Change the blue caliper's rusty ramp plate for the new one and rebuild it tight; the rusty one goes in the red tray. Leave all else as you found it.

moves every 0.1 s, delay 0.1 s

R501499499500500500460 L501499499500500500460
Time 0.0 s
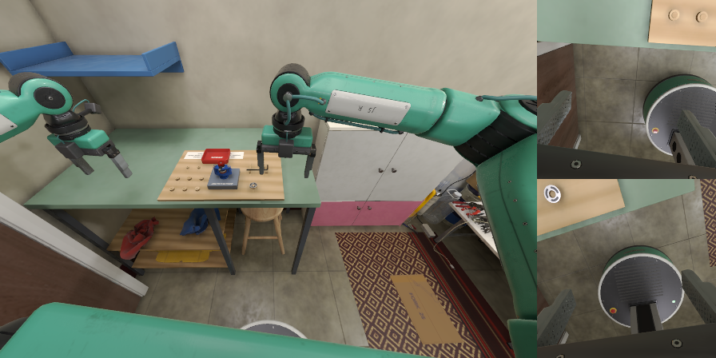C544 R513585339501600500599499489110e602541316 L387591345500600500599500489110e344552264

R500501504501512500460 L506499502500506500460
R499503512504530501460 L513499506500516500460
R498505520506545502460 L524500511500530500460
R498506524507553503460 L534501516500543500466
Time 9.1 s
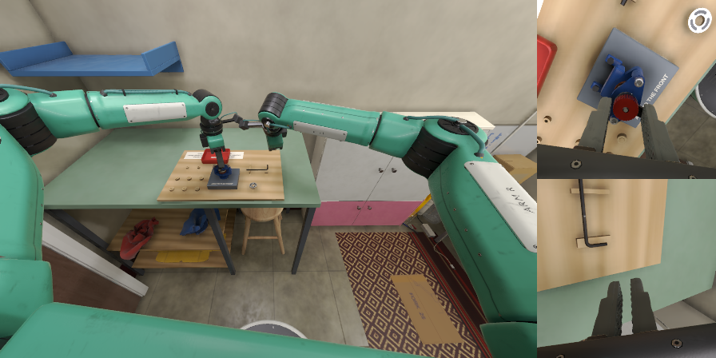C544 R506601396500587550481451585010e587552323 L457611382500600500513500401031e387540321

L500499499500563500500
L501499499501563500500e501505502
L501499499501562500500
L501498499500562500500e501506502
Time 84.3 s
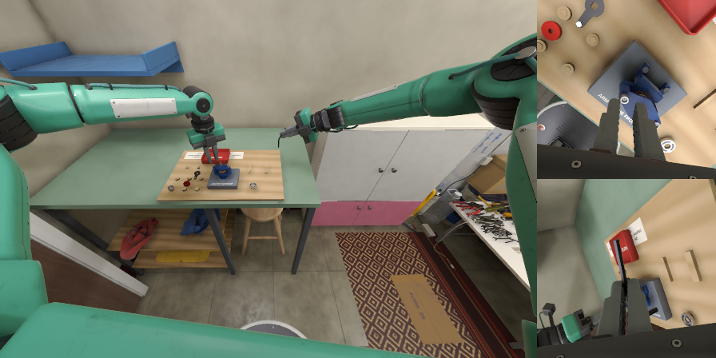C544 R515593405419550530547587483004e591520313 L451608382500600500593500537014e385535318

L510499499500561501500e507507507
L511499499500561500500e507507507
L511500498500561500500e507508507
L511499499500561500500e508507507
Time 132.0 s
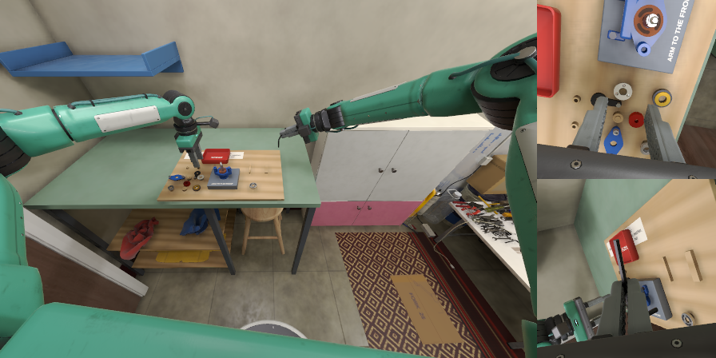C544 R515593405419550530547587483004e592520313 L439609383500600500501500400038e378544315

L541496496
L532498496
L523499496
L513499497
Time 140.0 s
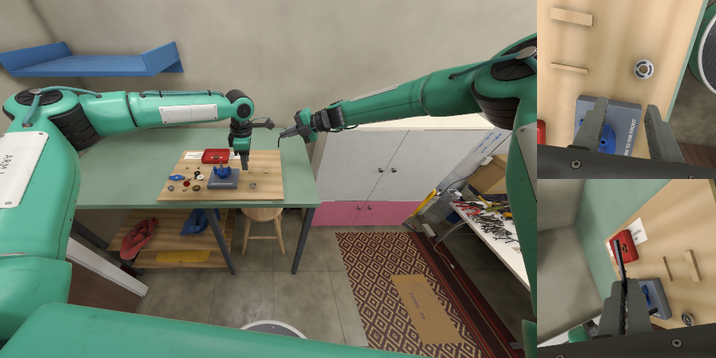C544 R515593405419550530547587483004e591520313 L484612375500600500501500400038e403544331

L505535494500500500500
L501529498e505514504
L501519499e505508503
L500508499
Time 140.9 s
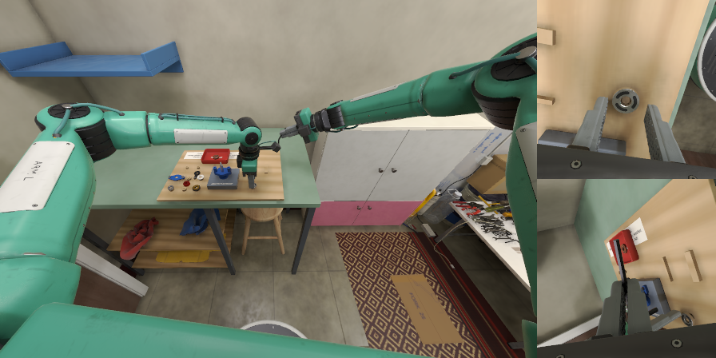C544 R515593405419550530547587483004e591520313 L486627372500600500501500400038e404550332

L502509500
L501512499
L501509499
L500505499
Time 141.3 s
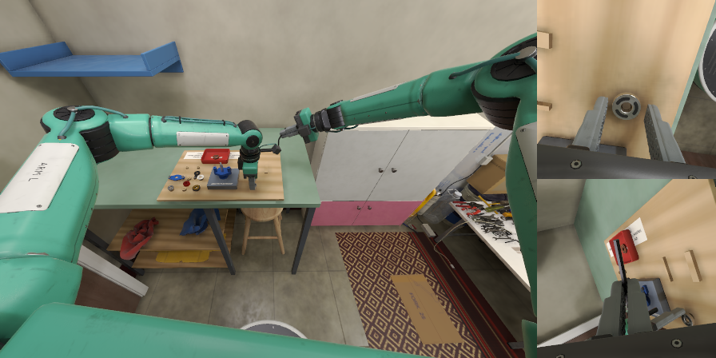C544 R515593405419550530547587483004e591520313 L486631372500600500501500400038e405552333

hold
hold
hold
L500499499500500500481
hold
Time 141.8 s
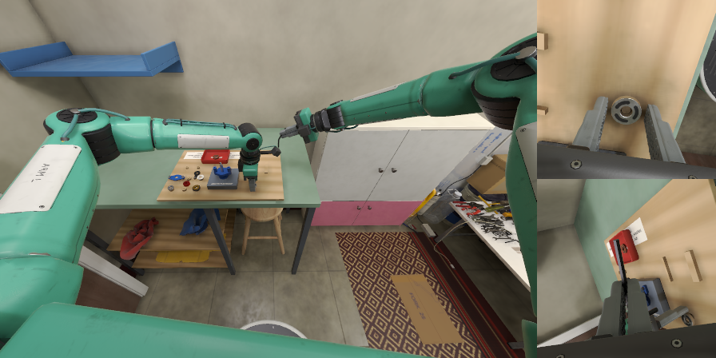C544 R515593405419550530547587483004e591520313 L486632372500600500501500400038e405552333

hold
hold
L500495499
L500487499
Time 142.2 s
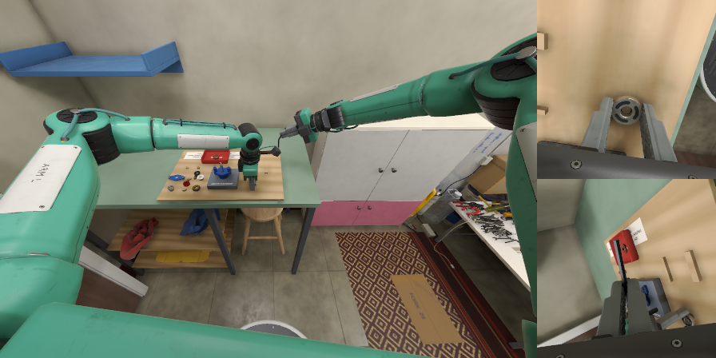C544 R515593405419550530547587483004e591520313 L486632372500600500501500400029e405552333

L501476499
L501464499e500483498
L497457499e497480496
L491453501e494479494
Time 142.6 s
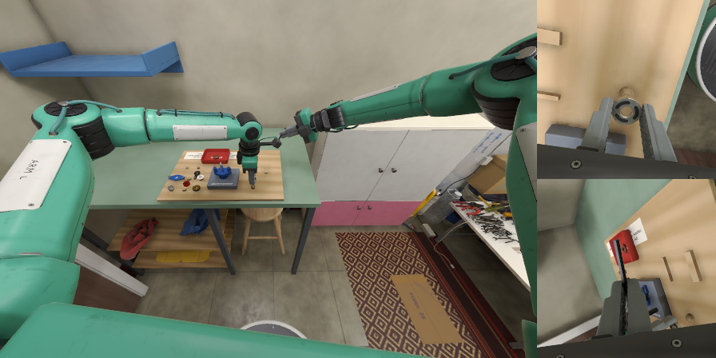C544 R515593405419550530547587483004e591520313 L486619372500600500501500400029e404546331

L481460505e488485492
L468473509e481492490
L458487512e475499488
L454495514e475504488
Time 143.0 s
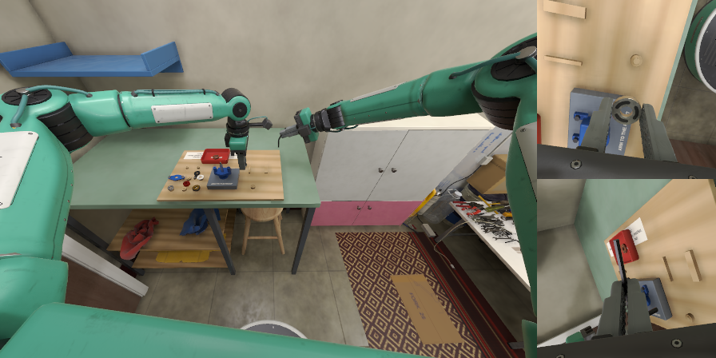C544 R515593405419550530547587483004e591520313 L474607376500600500501500400029e395541327

L456498514e479503489
L462499512
L472501508
L484506504
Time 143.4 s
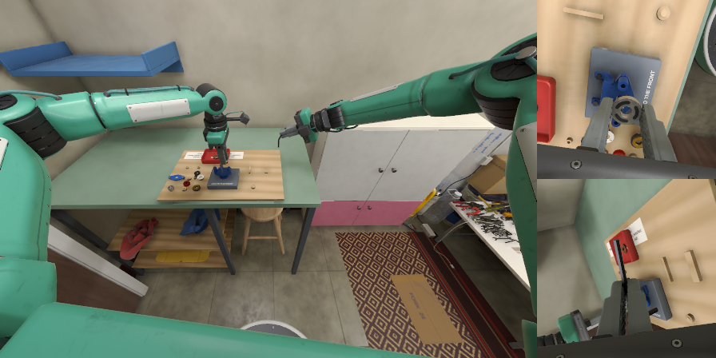C544 R515593405419550530547587483004e591520313 L458607381500600500501500400029e387542322

L493507501
L499504500
hold
hold
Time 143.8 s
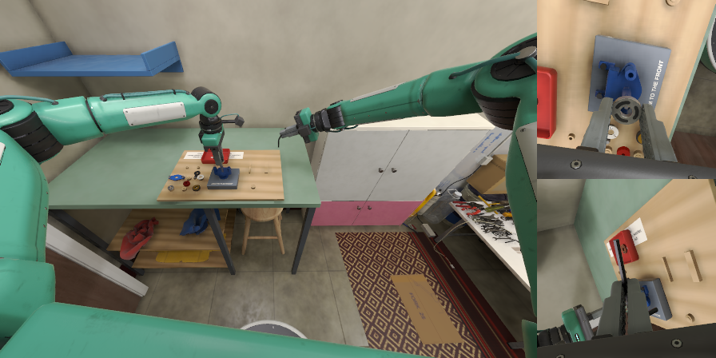C544 R515593405419550530547587483004e591520313 L456609382500600500501500400029e386544321

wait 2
L500500499
L500501499
L501503499
L501504499
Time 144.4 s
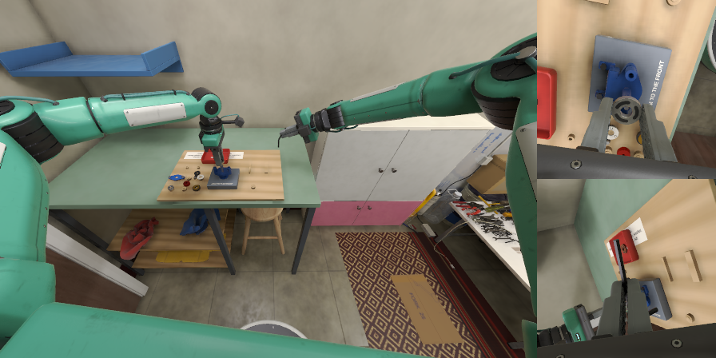C544 R515593405419550530547587483004e591520313 L456610382500600500501500400029e386544321

L501504499
L500504498
L500505498
L501505499
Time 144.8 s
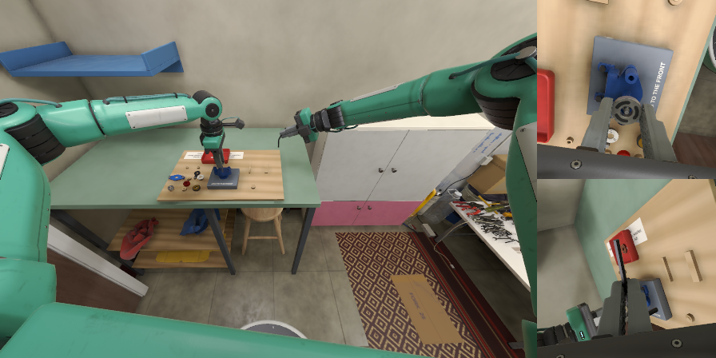C544 R515593405419550530547587483004e591520313 L456612382500600500501500400029e386545322

L501504499
L501504499
L500504499
L500504499
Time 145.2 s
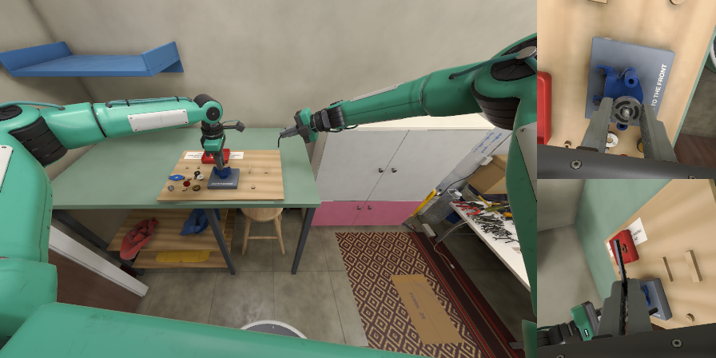C544 R515593405419550530547587483004e591520313 L456615382500600500501500400029e386546322

L500504499
L501505499
L501505499
L501505499
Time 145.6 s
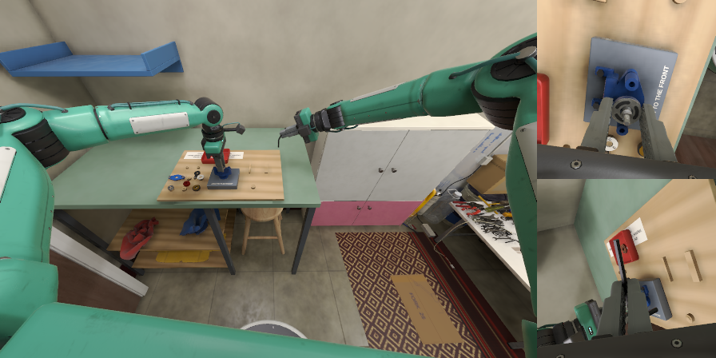C544 R515593405419550530547587483004e591520313 L456617382500600500501500400029e386547322

L500504499
L500504499
L501504499
L501504499
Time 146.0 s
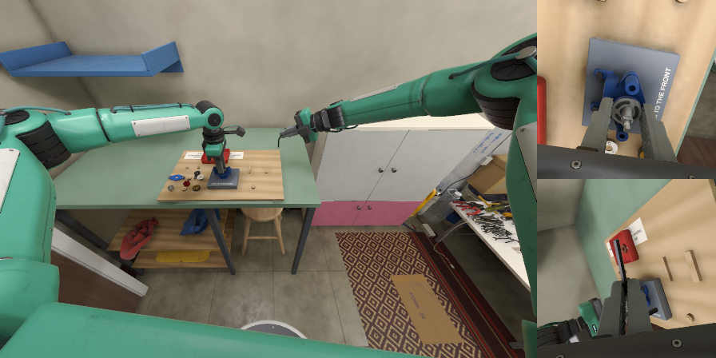C544 R515593405419550530547587483004e591520313 L456619382500600500501500400029e386549322

L501504499
L500503499e503500502
hold
hold
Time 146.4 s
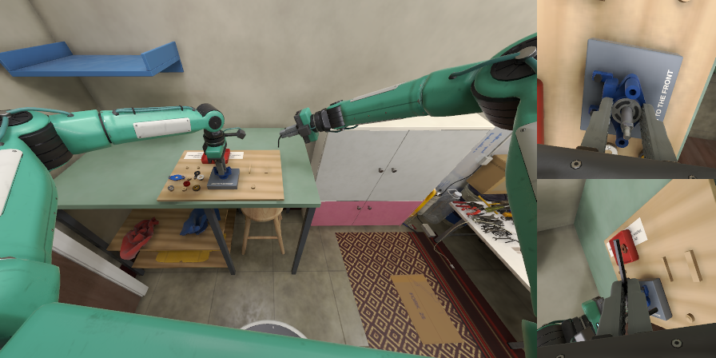C544 R515593405419550530547587483004e591520313 L456621382500600500501500400029e386549323

L501499499
hold
L501499499500500500510
L500499499500500500509
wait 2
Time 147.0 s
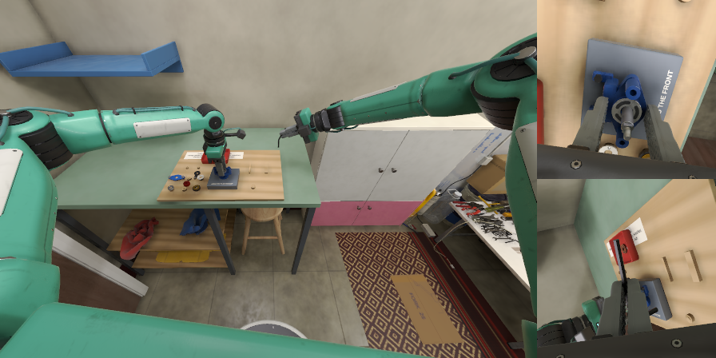C544 R515593405419550530547587483004e591520313 L456621382500600500501500400038e386549322

L501495498
L501487498
L501477498
L500467499
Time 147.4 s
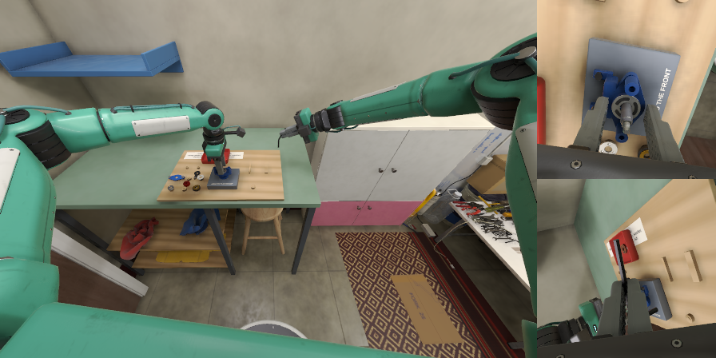C544 R515593405419550530547587483004e591520313 L456617382500600500501500400038e386547322

L490469500
L472479502e487491489
L456492502
L450500503
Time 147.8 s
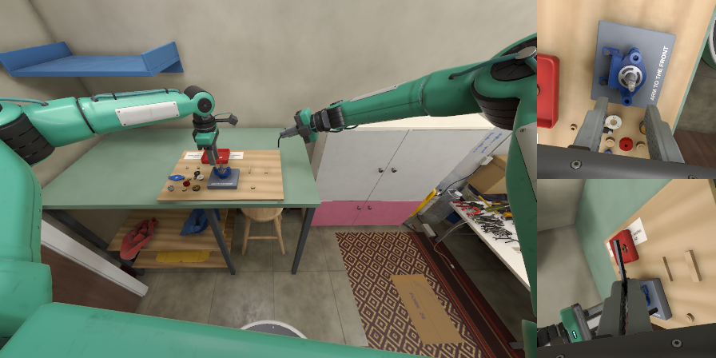C544 R515593405419550530547587483004e591520313 L446608383500600500501500400038e380543317

L456511503
L468523502
L482531501
L492533500e500512502
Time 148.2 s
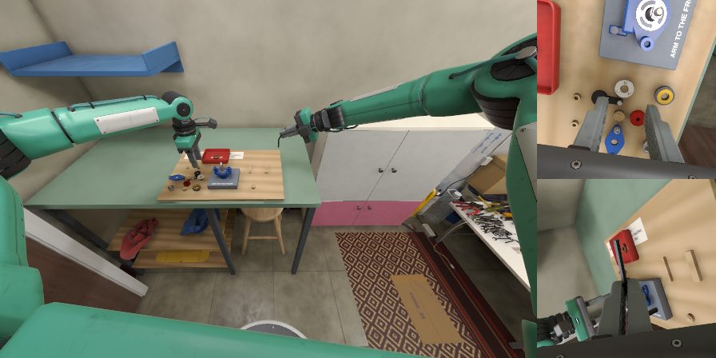C544 R515593405419550530547587483004e592520313 L432616384500600500501500400038e373549312

L498529499e503508504
L500521499
L501512499
L501505499
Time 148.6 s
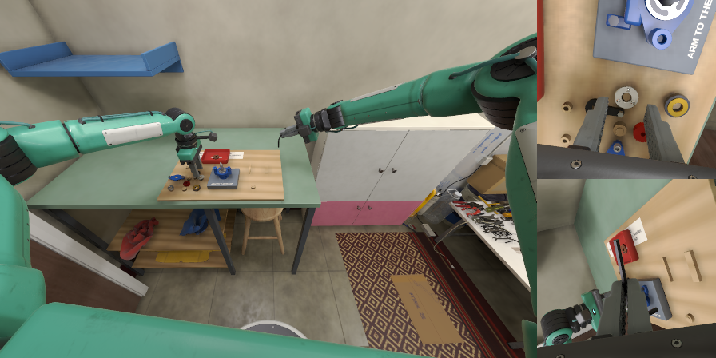C544 R515593405419550530547587483004e591520313 L431626384500600500501500400038e373552313

hold
hold
hold
L501504499
L501510499
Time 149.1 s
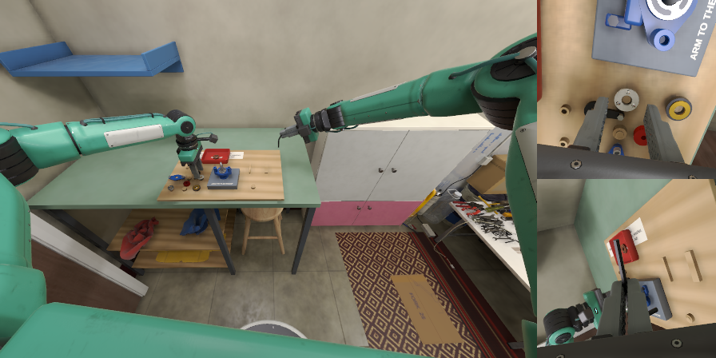C544 R515593405419550530547587483004e591520313 L431627384500600500501500400038e373552313

L501512499
L501509499
L501505499
hold
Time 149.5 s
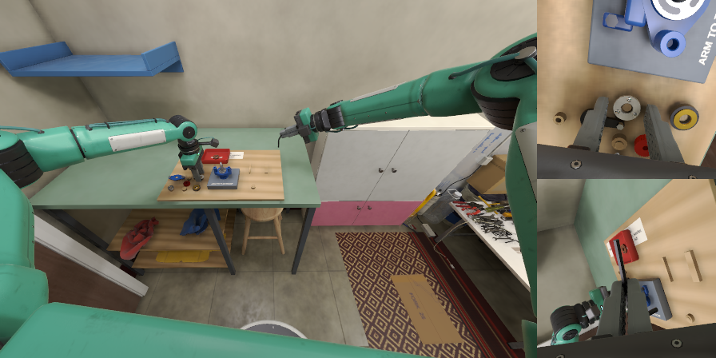C544 R515593405419550530547587483004e591520313 L431632384500600500501500400038e374554314

hold
hold
L501498499500500500480
hold
hold
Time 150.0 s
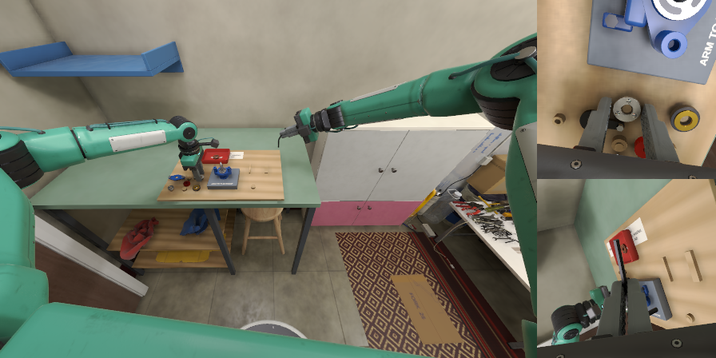C544 R515593405419550530547587483004e591520313 L431632384500600500501500400027e374554314

hold
L501494498
L501486498
L500474499
L500463499e500486498
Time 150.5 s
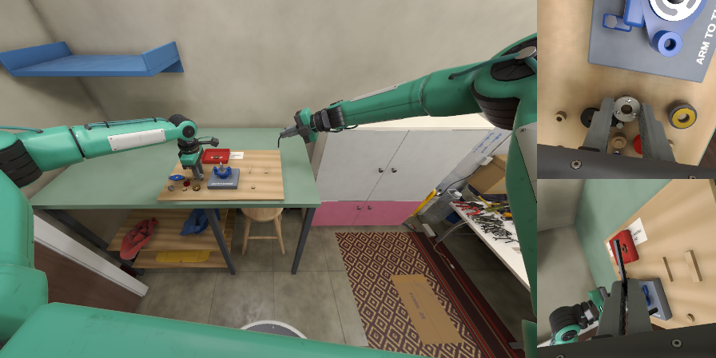C544 R515593405419550530547587483004e591520313 L431628384500600500501500400026e373553313

L505454498e503482500
L514451497e507481503
L527461496e514483509
L541476495
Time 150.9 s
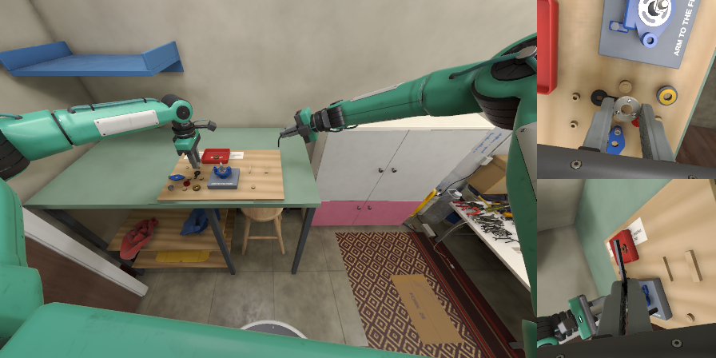C544 R515592405419550530547587483004e592520313 L435610384500600500501500400026e375545313

L547490495
L545497495
L535501496
L521506497
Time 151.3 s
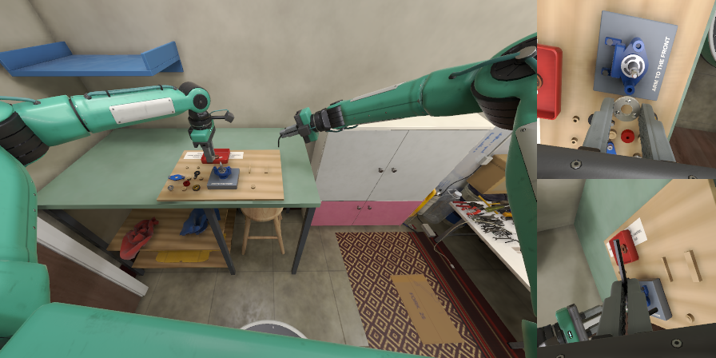C544 R515593405419550530547587483004e591520313 L452606382500600500501500400026e384543320

L510507498
L503504498
hold
hold
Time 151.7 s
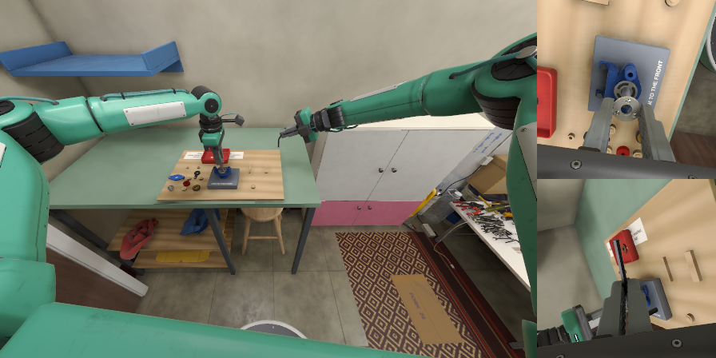C544 R515592405419550530547587483004e591520313 L456609382500600500501500400026e386544321

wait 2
L500500500
L500501500
L501503499
L501504499e503499502
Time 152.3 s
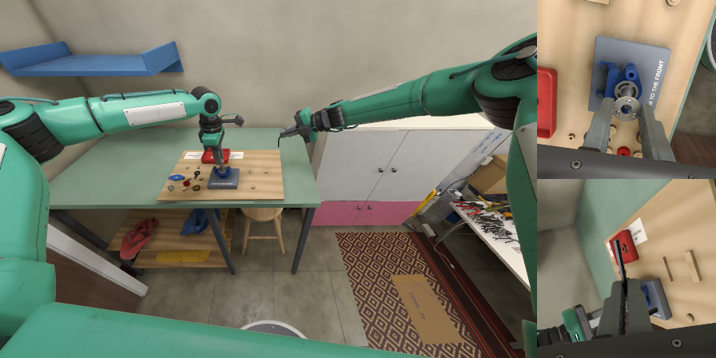C544 R515592405419550530547587483004e591520313 L456609382500600500501500400026e386544321

L501504499
L500504499
L501505498
L501504499
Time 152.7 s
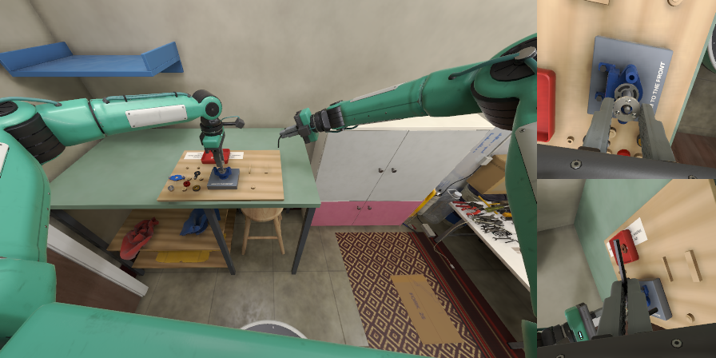C544 R515593405419550530547587483004e591520313 L456612382500600500501500400026e386545322

L501504499
L500504499
L500504498
L500506499
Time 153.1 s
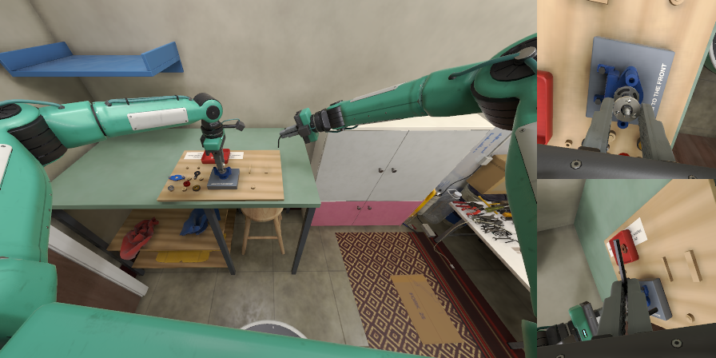C544 R515593405419550530547587483004e591520313 L456614382500600500501500400026e386546322

L501505499
L501504499
L501504499
L500504499
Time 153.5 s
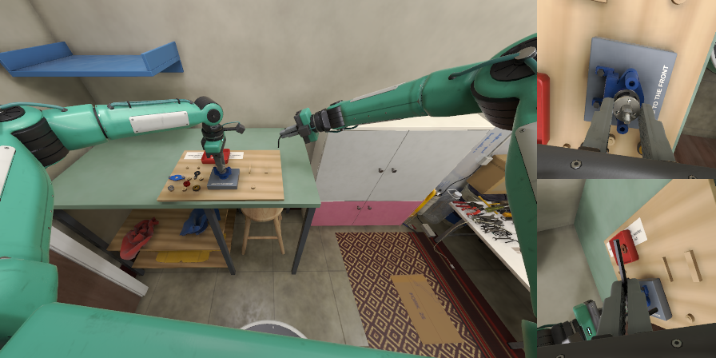C544 R515593405419550530547587483004e591520313 L456616382500600500501500400026e386547322

L500504499
L501504499
L501505499
L501503499
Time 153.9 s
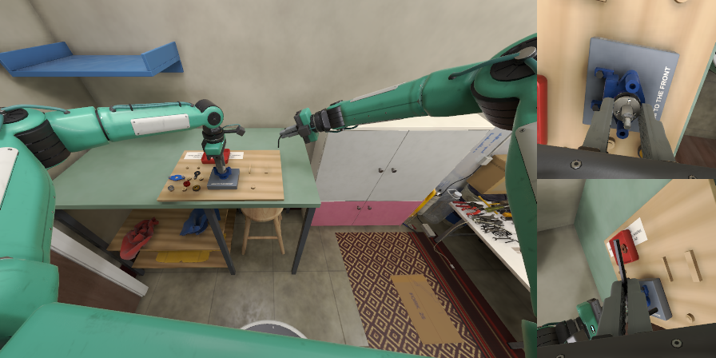C544 R515593405419550530547587483004e591520313 L456619382500600500501500400026e386548322

hold
hold
L500499499500500500512
hold
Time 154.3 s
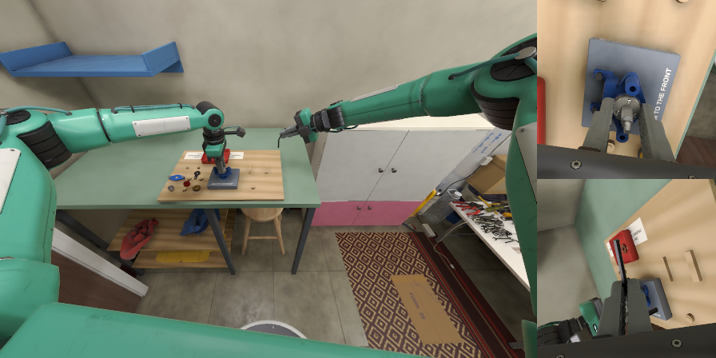C544 R515593405419550530547587483004e591520313 L456619382500600500501500400028e386548322

hold
L501499499
L501498499
L501492499
L501485499
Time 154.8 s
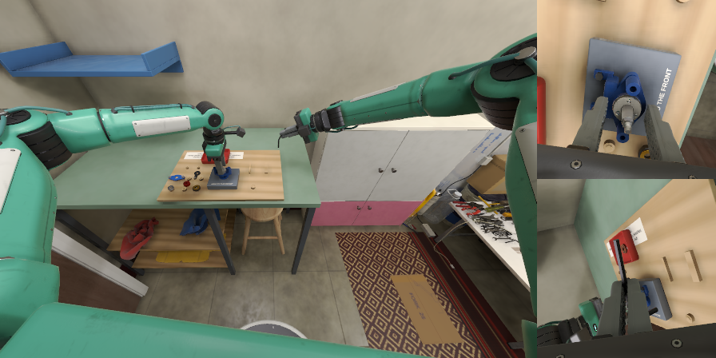C544 R515593405419550530547587483004e591520313 L456619382500600500501500400038e386548322

L501476498
L497471496e499487497
L482476489e486489488
L466486481e472495478
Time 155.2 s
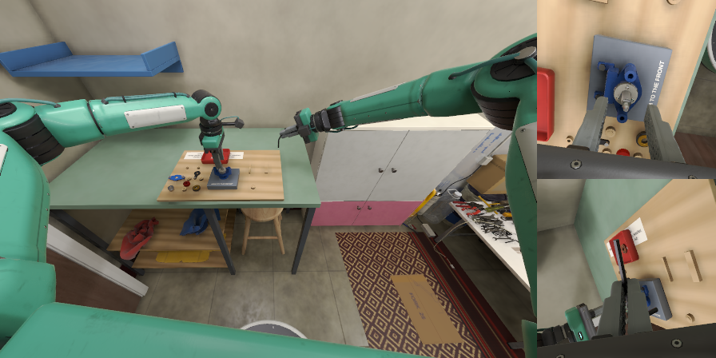C544 R515593405419550530547587483004e591520313 L453609381500600500501500400038e383543319

L455496475
L453502475
L461514479
L472526484
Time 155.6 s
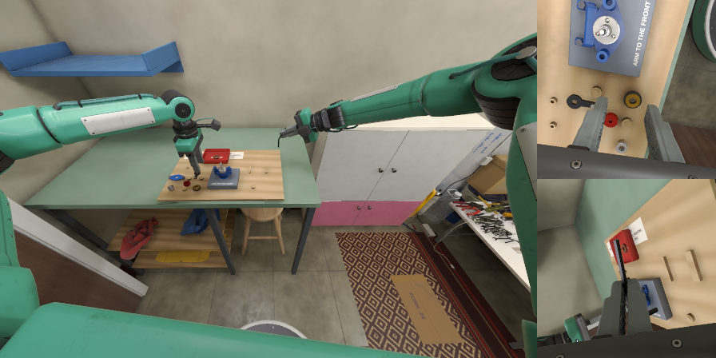C544 R515592405419550530547587483004e592520313 L436610371501600500501500400038e369546307

L485533491
L494534496e498511500
L500527499e502508504
L501518499e503504504
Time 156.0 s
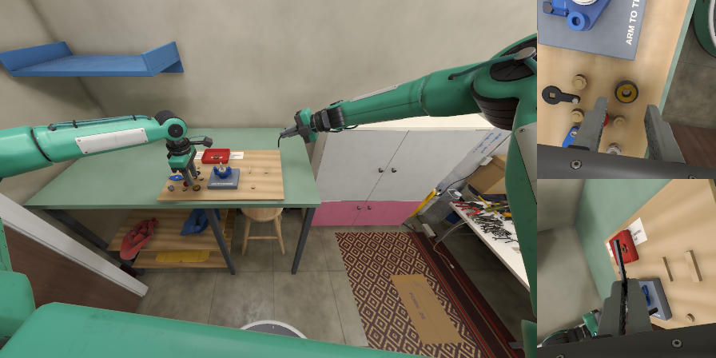C544 R515593405419550530547587483004e591521313 L431624369500600500501500400038e366551305

L501509499e503504504
L501502499e502503503
Le502499502
hold
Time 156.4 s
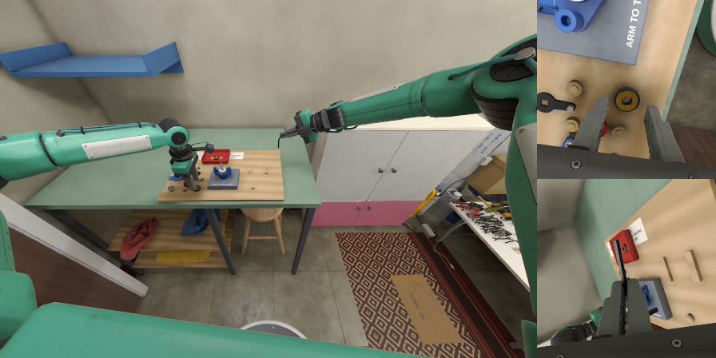C544 R515593405419550530547587483004e591521313 L431627369500600500501500400038e366552305

hold
L501504499
L501511499
L501513499
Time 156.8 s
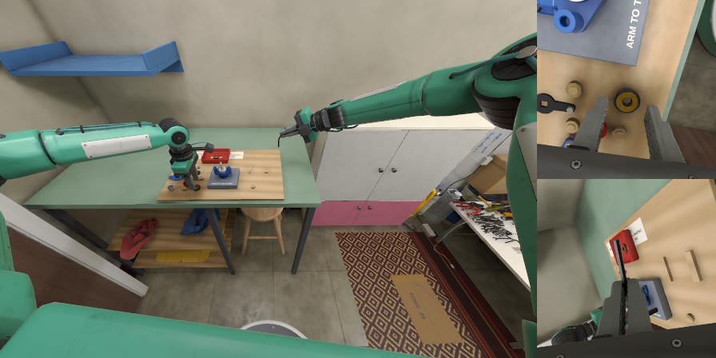C544 R515592405419550530547587483004e591520313 L431628369500600500501500400038e366552306

L501510499
L501505499501500500500
hold
hold
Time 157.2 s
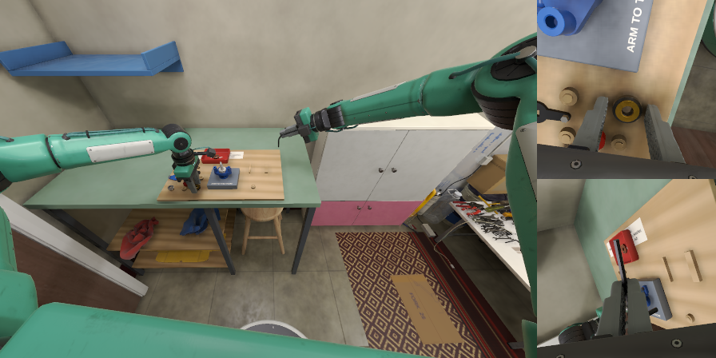C544 R515592405419550530547587483004e591520313 L431631369500600500501500400038e366553306

hold
L501499499500500500481
hold
hold
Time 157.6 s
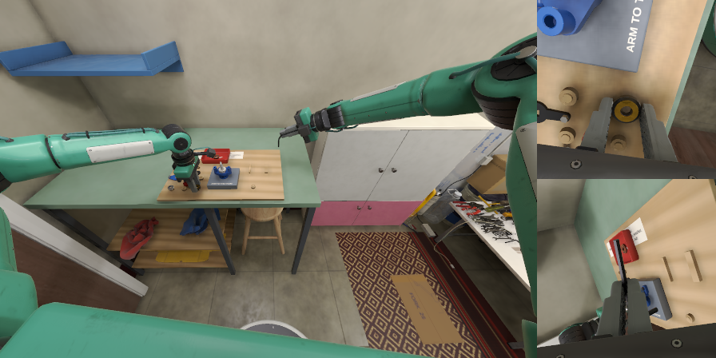C544 R515592405419550530547587483004e591520313 L431631369500600500501500400028e366553306

hold
L500497498
L500489498
L501479499
L501465499
L503454500
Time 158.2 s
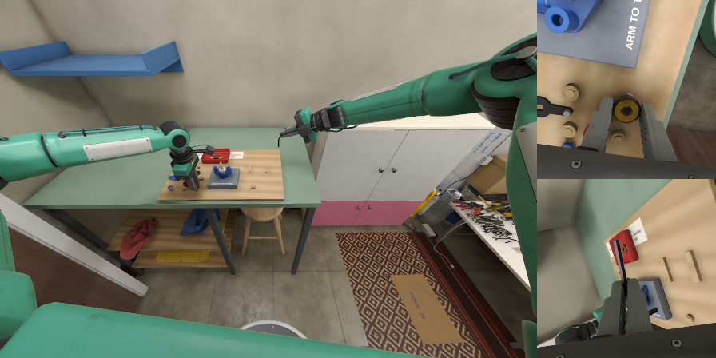C544 R515592405419550530547587483004e591520313 L431626369500600500501500400028e366551305

L511450504e509482507
L522455510e518480516
L535471517e530483527
L544487521
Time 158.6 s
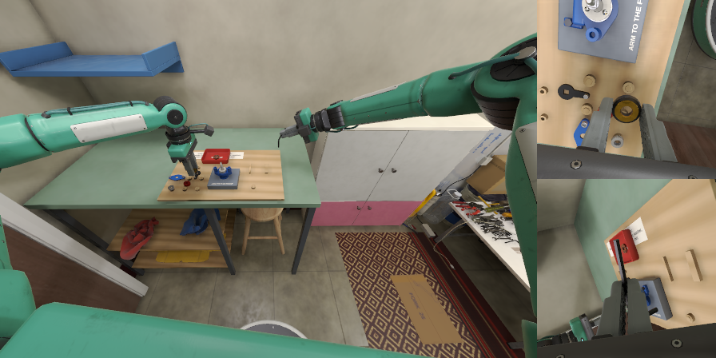C544 R515593405419550530547587483004e592521313 L437608372501600500501500400028e372544310

L545496521
L540499518
L527503512
L515507506
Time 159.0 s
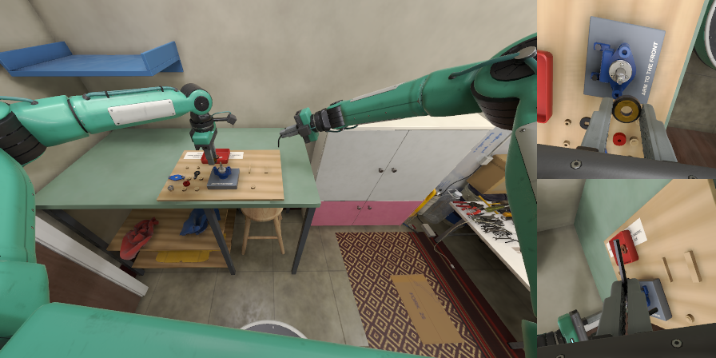C544 R515593405419550530547587483004e591520313 L454606381500600500501500400028e384543320

L505506502
L501502500
hold
hold
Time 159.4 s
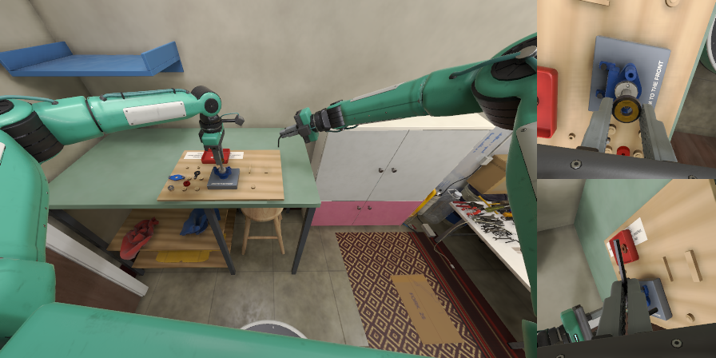C544 R515592405419550530547587483004e591520313 L456608382500600500501500400028e386544321

L501499499
hold
L501501499
L501502499
L501504499
L500504499
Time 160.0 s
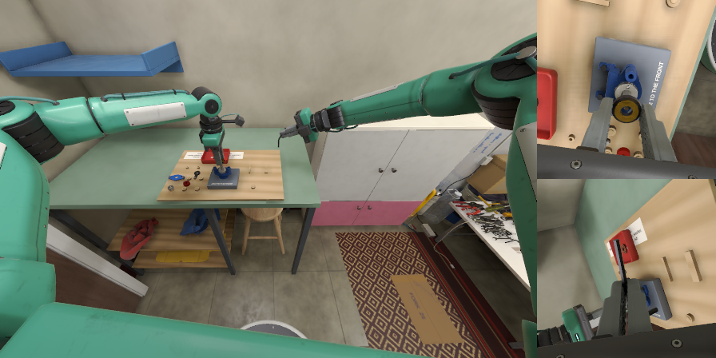C544 R515593405419550530547587483004e591520313 L457609382500600500501500400028e386544322

L500505498
L501504498
L501504499
L501504499
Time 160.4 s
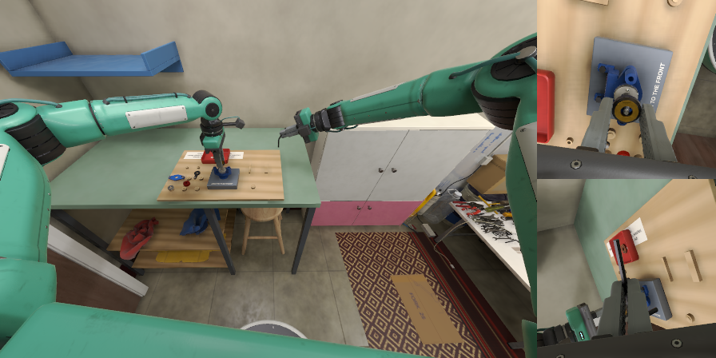C544 R515593405419550530547587483004e591520313 L457612382500600500501500400028e386545322

L500505499
L500504499
L501505499
L501504499e504501503
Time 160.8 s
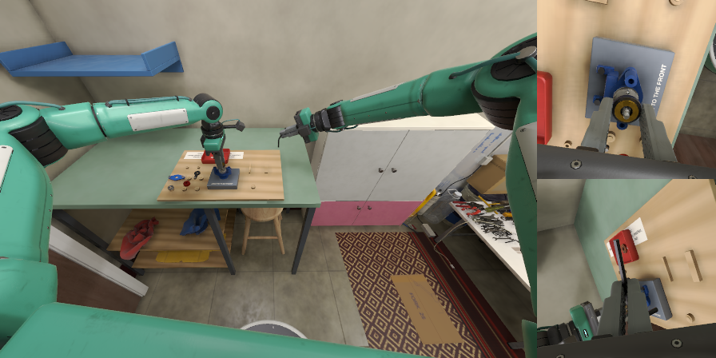C544 R515592405419550530547587483004e591520313 L456614382500600500501500400028e386547322

L501504499e503500502
L501504499
L501504499
L501505499
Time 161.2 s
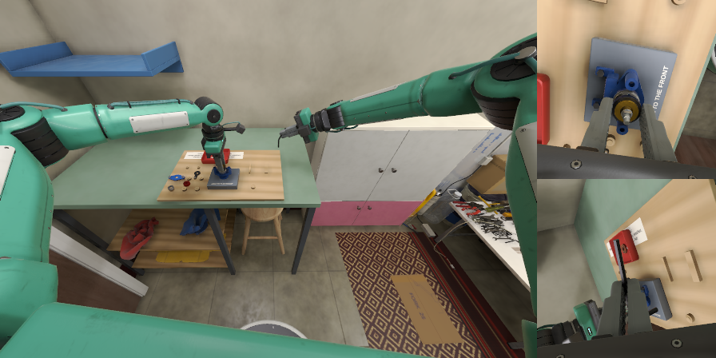C544 R515593405419550530547587483004e591520313 L456617382500600500501500400028e386547322

L501503499
L501501499
hold
hold
L501500499500500500514
